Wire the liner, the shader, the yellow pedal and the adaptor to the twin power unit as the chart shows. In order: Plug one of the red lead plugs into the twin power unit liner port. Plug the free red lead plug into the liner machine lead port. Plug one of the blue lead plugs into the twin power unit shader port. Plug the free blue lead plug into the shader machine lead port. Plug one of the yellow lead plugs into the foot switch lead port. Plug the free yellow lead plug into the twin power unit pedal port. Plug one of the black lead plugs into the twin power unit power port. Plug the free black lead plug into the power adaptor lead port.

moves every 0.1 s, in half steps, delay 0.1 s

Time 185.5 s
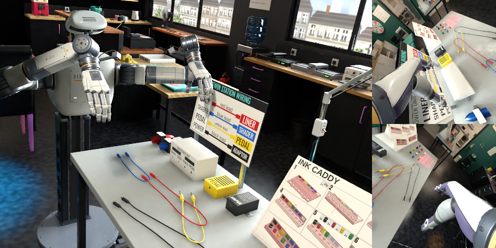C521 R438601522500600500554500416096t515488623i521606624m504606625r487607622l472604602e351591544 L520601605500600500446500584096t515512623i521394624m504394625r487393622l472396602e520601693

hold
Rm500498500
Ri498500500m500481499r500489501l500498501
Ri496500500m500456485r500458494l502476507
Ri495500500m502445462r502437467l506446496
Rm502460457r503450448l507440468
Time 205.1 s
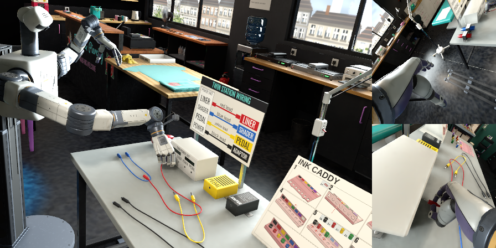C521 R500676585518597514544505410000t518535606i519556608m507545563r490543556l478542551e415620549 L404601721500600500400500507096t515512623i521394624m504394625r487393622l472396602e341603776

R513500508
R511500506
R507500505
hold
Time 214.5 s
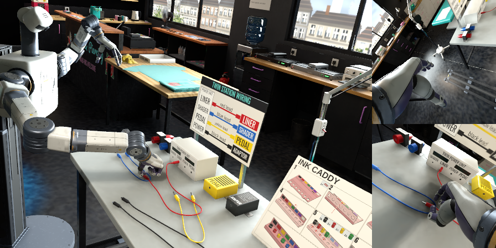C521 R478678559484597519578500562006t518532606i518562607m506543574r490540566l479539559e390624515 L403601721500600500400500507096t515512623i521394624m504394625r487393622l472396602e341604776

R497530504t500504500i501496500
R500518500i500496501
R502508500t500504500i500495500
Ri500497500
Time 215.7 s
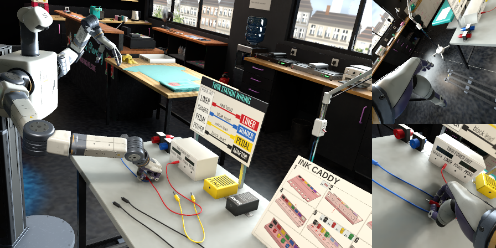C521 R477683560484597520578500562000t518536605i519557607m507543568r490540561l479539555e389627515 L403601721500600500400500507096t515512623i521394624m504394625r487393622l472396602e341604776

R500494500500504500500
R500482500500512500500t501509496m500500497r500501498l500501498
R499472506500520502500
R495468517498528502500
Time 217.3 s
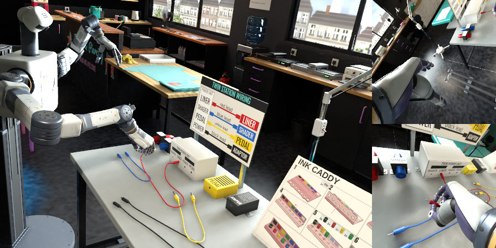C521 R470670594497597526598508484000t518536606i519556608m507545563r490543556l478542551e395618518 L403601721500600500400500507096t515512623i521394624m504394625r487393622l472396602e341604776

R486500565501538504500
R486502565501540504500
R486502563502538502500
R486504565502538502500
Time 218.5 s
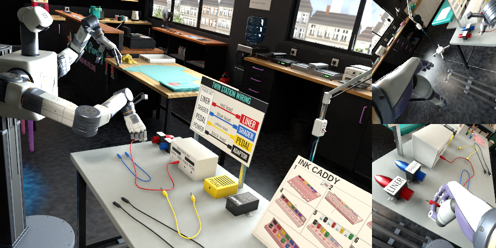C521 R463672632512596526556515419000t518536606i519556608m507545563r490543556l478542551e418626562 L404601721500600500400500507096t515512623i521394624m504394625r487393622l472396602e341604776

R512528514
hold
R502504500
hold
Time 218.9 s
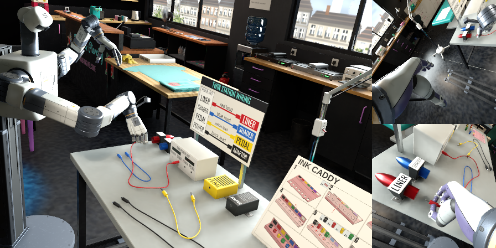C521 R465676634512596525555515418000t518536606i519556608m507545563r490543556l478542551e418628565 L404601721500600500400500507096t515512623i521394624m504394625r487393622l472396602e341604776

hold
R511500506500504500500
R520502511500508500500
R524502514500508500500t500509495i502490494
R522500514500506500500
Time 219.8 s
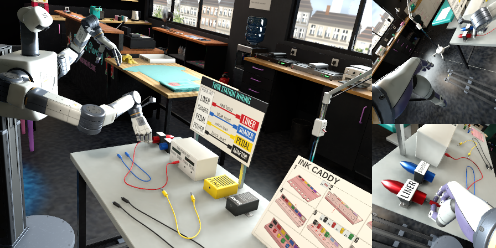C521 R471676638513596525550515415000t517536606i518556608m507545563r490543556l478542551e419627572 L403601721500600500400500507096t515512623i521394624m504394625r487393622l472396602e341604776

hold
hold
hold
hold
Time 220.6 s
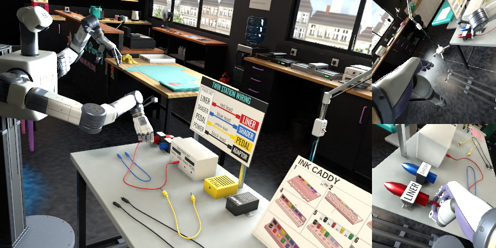C521 R472676639514596524547515413000t516536606i519557608m507545563r490543556l478542551e419628575 L403601721500600500400500507096t515512623i521394624m504394625r487393622l472396602e341604776

R513498510500518500500
R515498510500518498500
R516500513500516498500
R518500513500516500500e501488529
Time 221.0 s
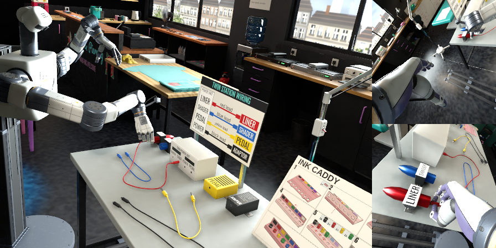C521 R474676639517596522536515408000t513537605i520557608m507545563r490543556l478542551e419627580 L403601721500600500400500507096t515512623i521394624m504394625r487393622l472396602e341604776

R516496513500512500500e504478525
R515496510e505478519
R511498508e503486509
R513500506
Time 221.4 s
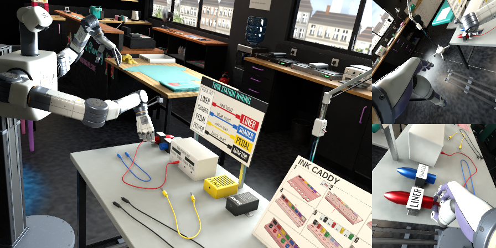C521 R475676640518596521530515406000t512537605i520557608m507545563r490543556l478542551e420624582 L403601721500600500400500507096t515512623i521394624m504394625r487393622l472396602e341604776

hold
R511498508500502500500
hold
hold
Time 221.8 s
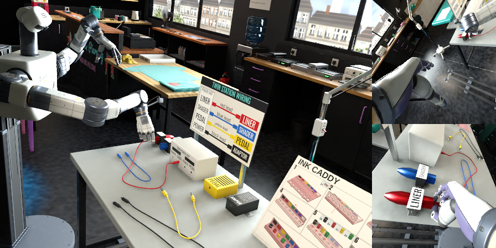C521 R475677640519596521529515406000t512537605i520557608m507545563r490543556l478542551e420624583 L403601721500600500400500507096t515512623i521394624m504394625r487393622l472396602e341604776

hold
R504498503500484500500
R496498497500470500500
R495498495500468500500
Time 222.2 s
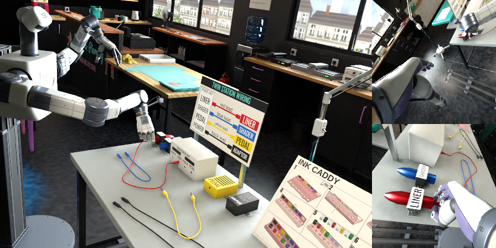C521 R475677640517596522535515408000t513537605i520557608m507545563r490543556l478542551e420624579 L403601721500600500400500507096t515512623i521394624m504394625r487393622l472396602e341604776

R493496495500472500500
hold
R494498499500494500500
hold
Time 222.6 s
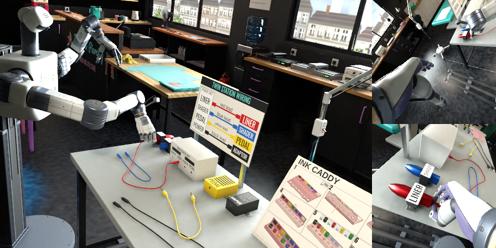C521 R474677640514596524549515414000t516537606i520557608m507545563r490543556l478542551e420624575 L404601721500600500400500507096t515512623i521394624m504394625r487393622l472396602e341604777

hold
R498498500t501508496i500491495
Rt499500500i500499500
R498498498t500498500i500502500
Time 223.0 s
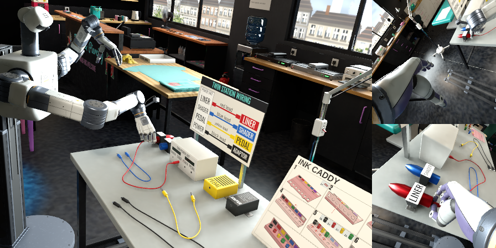C521 R474676640514596524549515414000t515536606i518557608m507545563r490543556l478542551e420623575 L404601721500600500400500507096t515512623i521394624m504394625r487393622l472396602e341604776

R496496497t501496500i501504500
R491476492t501493500i500508499m500499503r500499502l500499501
R486458488500496500500t501494500i499507499m500499506r500497503l501497503
R483456481500486500500t501497500i499504499m500498507r500498506l500498504
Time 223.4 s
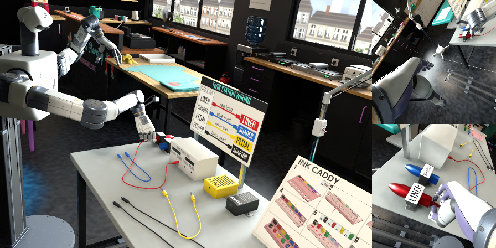C521 R473673639514596524549515414008t516531606i519563608m507544565r490542557l478542551e420622573 L404601721500600500400500507096t515512623i521394624m504394625r487393622l472396602e341604776

R480468474498474498500m500500506r500499504l501499506e497474443
R483486467498466498500i499499500m500500505r500500503l501499505
R485498467498462498500r500500502
R485504467498460498500r500500502l500500502
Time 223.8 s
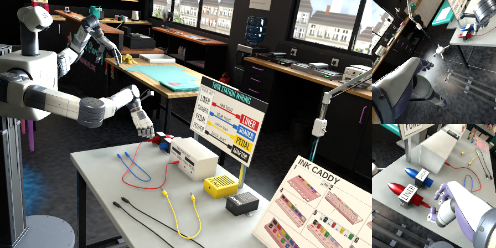C521 R469668634510596526565513425010t517529606i518565608m507543573r490540562l479539558e419618561 L403601721500600500400500507096t515512623i521394624m504394625r487393622l472396602e341604776

R487502468498460498500r500500502
R487502468498460498500r500500502l500500501
R487502468498460498500m500500501r500500502
R485504467497460495500
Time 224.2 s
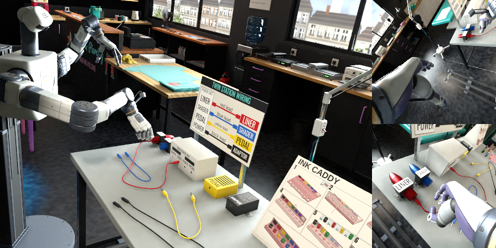C521 R466668627505596527584511446010t517529606i518565608m507543574r490540565l478539559e415618547 L403601721500600500400500507096t515512623i521394624m504394625r487393622l472396602e341604776

R485504467499460496500e473490439
R487502468498460498500
R487502468498458498500
R487504468501458496500
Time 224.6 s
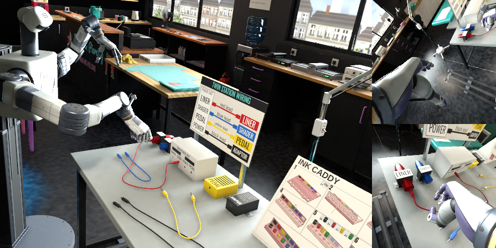C521 R463669620500597526596508472010t517529606i518565608m507543574r490540566l479539559e409616535 L403601721500600500400500507096t515512623i521394624m504394625r487393622l472396602e341604776

R487504468501460496500
R489502468501460496500
R489504470501460496500
R489504470503460496500
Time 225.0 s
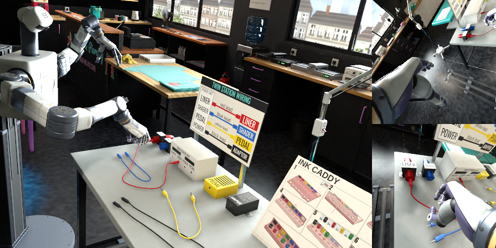C521 R460670614495597525600505501010t517529606i518565608m507543574r490540566l479539559e401616525 L403601721500600500400500507096t515512623i521394624m504394625r487393622l472396602e341604776

R487504470503460496500e466488460
R487504468501460496500
R489504468501460496500
R491504470500462498500
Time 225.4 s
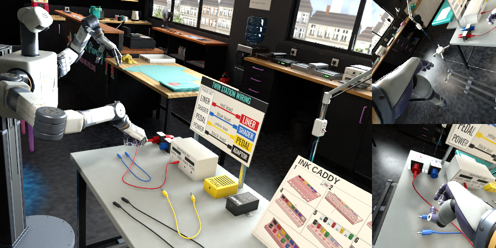C521 R457671608491597523596502529010t517529606i518565608m507543574r490540566l479539559e395615517 L403601721500600500400500507096t515512623i521394624m504394625r487393622l472396602e341604776

R490504472500464498500
R491504478501470496500
R493504483501476496500
R496502489
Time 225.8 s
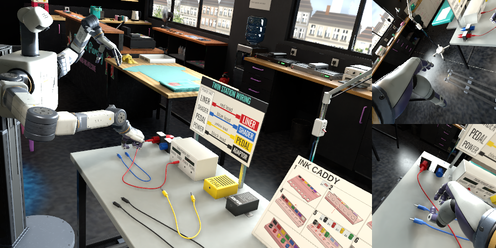C521 R455671603488597521586500550010t517529606i518565608m507543574r490540566l479539559e391614514 L404601721500600500400500507096t515512623i521394624m504394625r487393622l472396602e341604776

hold
hold
hold
R491516517502500502500
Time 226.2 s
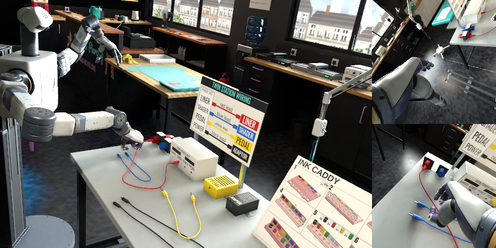C521 R455671602487597521585500553010t517529606i518565608m507543574r490540566l479539559e390614514 L403601721500600500400500507096t515512623i521394624m504394625r487393622l472396602e341604776

R485530532
R484540534
R490538525
R494536513
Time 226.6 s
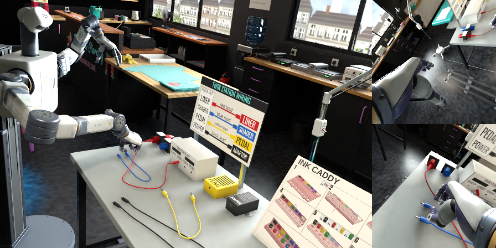C521 R452678607486597521584500553010t517529606i518565608m507543574r490540566l479539559e393618516 L404601721500600500400500507096t515512623i521394624m504394625r487393622l472396602e341604776

R497532504t501505500i501495500e505508507
R498522500
R500510500i500495500
Rt500502500i500495500
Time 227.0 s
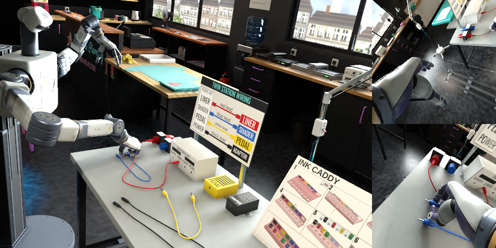C521 R452683608486597522585500553003t518534606i518560608m507543574r490540566l479539559e393619517 L403601721500600500400500507096t515512623i521394624m504394625r487393622l472396602e341604776

Ri501495500
Rt500497500i500499500
Rt500503498i501496498m500500499r500500499
Rt500508497i501492496m500500497r500500497l501500497
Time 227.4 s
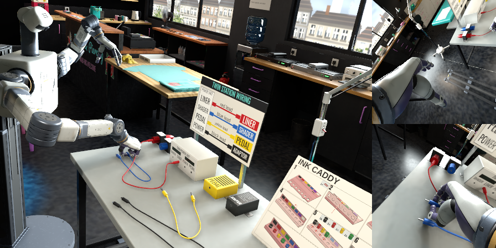C521 R452683608486597522585500553002t518533606i519557608m507543574r490540565l479539559e393619517 L403601721500600500400500507096t515512623i521394624m504394625r487393622l472396602e341604776

Rt501511496i502490495
Rt501510496m500500497r500500497
Ri502491495m500500497r500500497l501501497
Rt501510495m500500497
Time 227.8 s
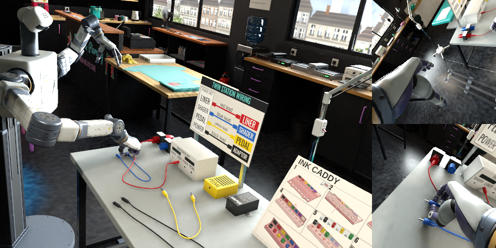C521 R452683608486597522585500553000t518535606i520556607m507543571r490540562l479539556e393619517 L403601721500600500400500507096t515512623i521394624m504394625r487393622l472396602e341604776

Ri501490495m500500497r500500497l500500498
Rm500500497r500501497l500500498
R500492500500506500500
R500480500500514500500t501506497i499493496m500500497r500501498l500501498
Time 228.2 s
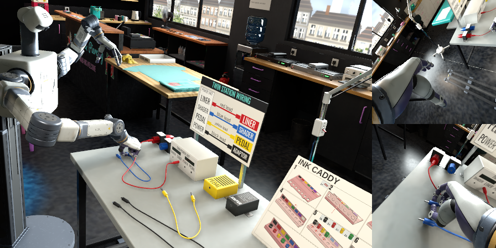C521 R452683608486597522585500553000t517535606i522555608m507543567r490540558l479540553e393619517 L403601721500600500400500507096t515512623i521394624m504394625r487393622l472396602e341604776

R504470499500522502500t501504498i498496498m500500497
R511468494500530502500r499501499l500501499
R520474489498536502500m500501498l500501499
R527480486498538502500r500501499
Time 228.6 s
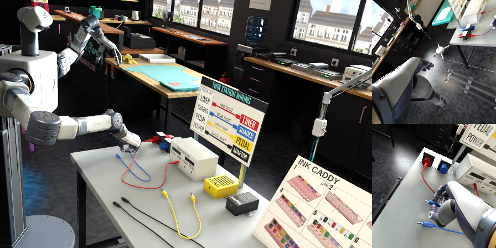C521 R454677607490597524594501534000t517534606i519556608m507544563r490541557l478541551e393618516 L403601721500600500400500507096t515512623i521394624m504394625r487393622l472396602e341604776

R531484485500540502500
R533484485500542502500
R533484485500542502500
R531484485500540502500i500494497r499501500e516494515
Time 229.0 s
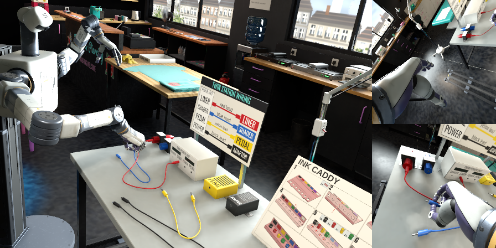C521 R461673604496597525600503506001t517534606i519556608m507544563r490542556l478541551e395619518 L403601721500600500400500507096t515512623i521394624m504394625r487393622l472396602e341604776

R531486483498540502500e518488515
R533486483498540502500t500505498
R533486483498540502500m500501500
R533488485500540502500
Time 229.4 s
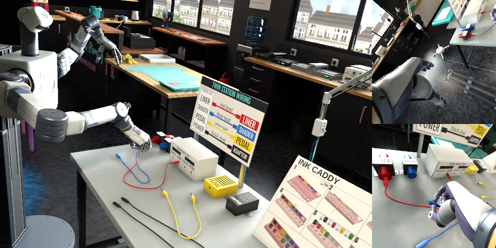C521 R468670600502597525597504478001t517534606i519556608m507545562r490543556l478541551e399617522 L403601721500600500400500507096t515512623i521394624m504394625r487393622l472396602e341604776

R531494485500540502500
R530500487500540502500
R533502485500542502500
R533504485500542502500
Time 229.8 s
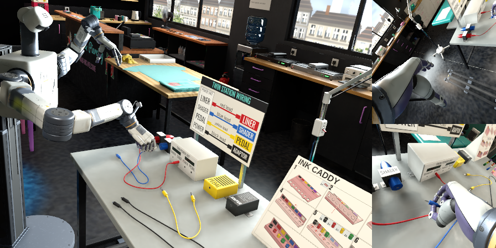C521 R474670597507597524587506451001t517534606i519556608m507545563r490543556l478541551e403618528 L403601721500600500400500507096t515512623i521394624m504394625r487393622l472396602e341604776

R533504485500540502500e523500532
R531504485500540500500e523500534
R533504483500542500500e523502536
R531506485500540502500e522504538
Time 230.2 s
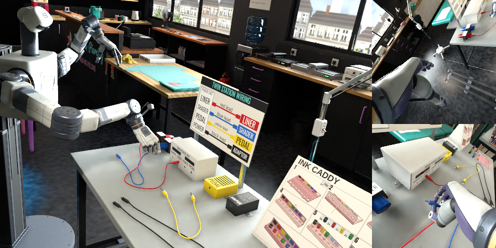C521 R481671593513597521569507428001t517534606i519556608m507545563r490543556l478541551e408619534 L404601721500600500400500507096t515512623i521394624m504394625r487393622l472396602e341603776

R530506487500538502500e522500538
R530506489500536502500e520502538
R529514495500526500500
R526530504500514500500t499505498i501494497
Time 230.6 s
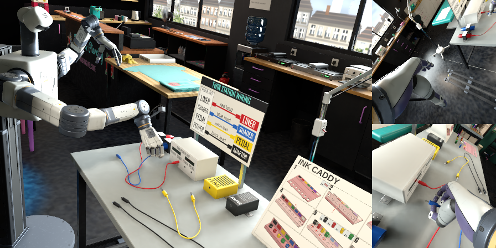C521 R488672591517597518550508414001t517534606i519556608m507545563r490543556l478541551e412619542 L404601721500600500400500507096t515512623i521394624m504394625r487393622l472396602e341604776

R519530507
R509518506
hold
hold
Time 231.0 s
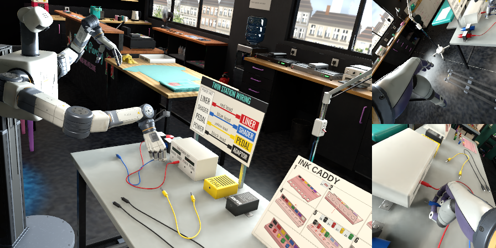C521 R490677592517597518548508413001t515534606i519556608m507545563r490543556l478541551e413622545 L404601721500600500400500507096t515512623i521394624m504394625r487393622l472396602e341604776

hold
R506500503500504500500
R511500506500510500500
R513500508500512500500
R513500508498510500500
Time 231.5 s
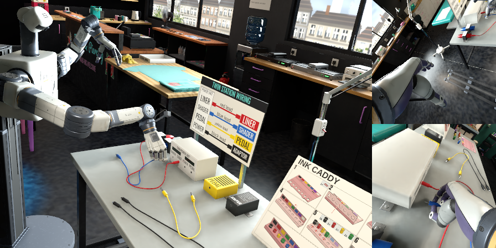C521 R491677593518597517544508411001t515534606i519556608m507545563r490543556l478541551e414622548 L403601721500600500400500507096t515512623i521394624m504394625r487393622l472396602e341604776

R513500508498510500500
R513500506500510500500
R515500508500510500500
R515500508
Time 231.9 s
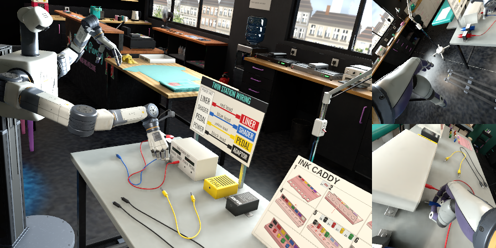C521 R494677594519597515538507408001t515534606i519556608m507545563r490543556l478541551e416622553 L403601721500600500400500507096t515512623i521394624m504394625r487393622l472396602e341604776

R515500510
R513500508500502500500
R513500508
R511500506
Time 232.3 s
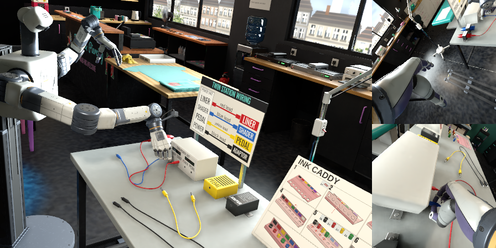C521 R497677596519597515536507407001t515534606i519556608m507545563r490543556l478541551e417622557 L403601721500600500400500507096t515512623i521394624m504394625r487393622l472396602e341604776

hold
Rt502505497
Rt502506497i501494496
Rt503507496i502493495
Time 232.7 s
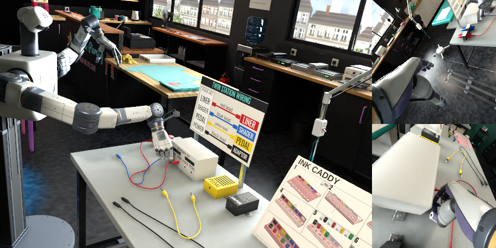C521 R498677596519597515535507407001t514535606i519556608m507545563r490543556l478541551e418622558 L403601721500600500400500507096t515512623i521394624m504394625r487393622l472396602e341604776

Rt503508496i502492495
R504500503t503512494i502488493
R507500505500504500500t503516491i502485490
R511500510500510500500
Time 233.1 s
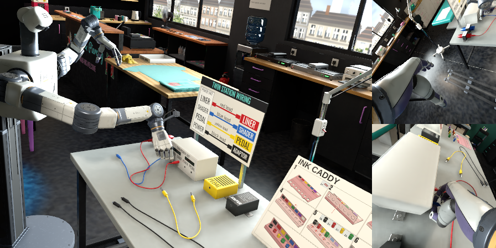C521 R498677596519597514535507407000t515535606i521555607m507545563r490543556l478541551e418622559 L403601721500600500400500507096t515512623i521394624m504394625r487393622l472396602e341604776

R512500512500514500500t504517491i501485491
R514500514500516500500t506516491i502484490
R516500515500516500500
R516498515500518500500
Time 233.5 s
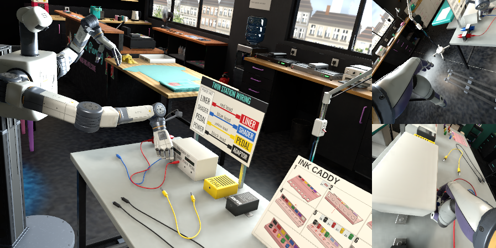C521 R500677597520597512525507403000t512536605i519555608m507545563r490543556l478541551e419622565 L403601721500600500400500507096t515512623i521394624m504394625r487393622l472396602e341604776

R518498515500518500500
R518496515500514498500
R516494515
R516496513500502500500
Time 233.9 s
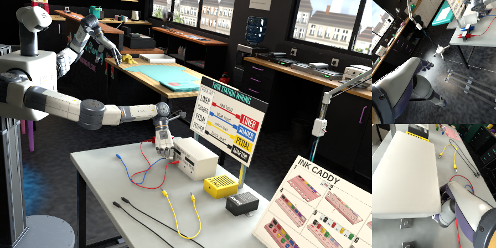C521 R501677598522597510514507401000t509537605i519555608m507545563r490543556l478541551e420622571 L403601721500600500400500507096t515512623i521394624m504394625r487393622l472396602e341604776

R516500513
hold
hold
R514498512
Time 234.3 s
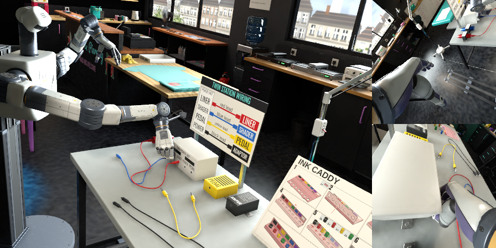C521 R501677598522597510513507401000t508538604i519555608m507545563r490543556l478541551e420622571 L403601721500600500400500507096t515512623i521394624m504394625r487393622l472396602e341604776

hold
hold
R505498505498486500500e501492484
R496498499498472500500
